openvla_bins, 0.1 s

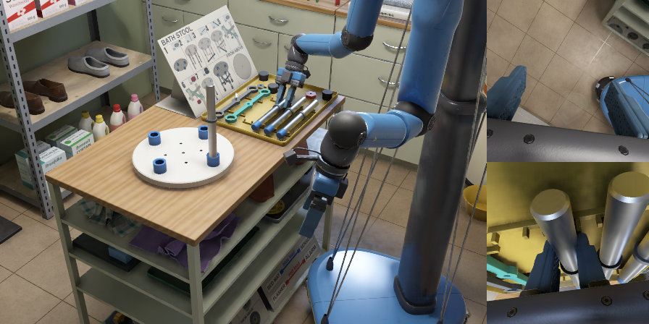R 141 -210 2137, -30 95 9, 84 31 -44, 24. L 141 120 1281, -29 83 48, 17 -45 88, 94. Base. Camera 1047, -1 -83 -56

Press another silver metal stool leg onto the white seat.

122 122 120 133 122 127 0 128 128 128 128 128 128 255 128 128 128
